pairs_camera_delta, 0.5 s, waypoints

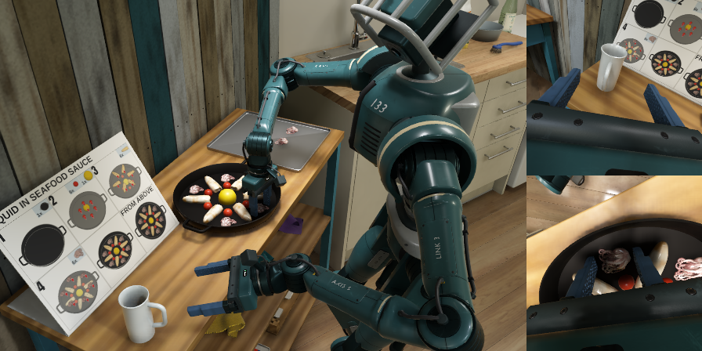R -8 90 1385, 2 83 56, -58 46 -67, 53. L -132 233 968, -97 20 16, 2 -57 82, 94. Base. Camera 871, -1 -83 -56

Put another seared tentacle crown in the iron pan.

R: position x=+7 y=-78 z=-2 rotation rx=-0.1 ry=-7.4 rz=-4.9 grip=-1 | L: position x=+1 y=-1 z=+0 rotation rx=-0.2 ry=+0.1 rz=+0.2 | base forward=+0 left=+0 turn_left=+0.0
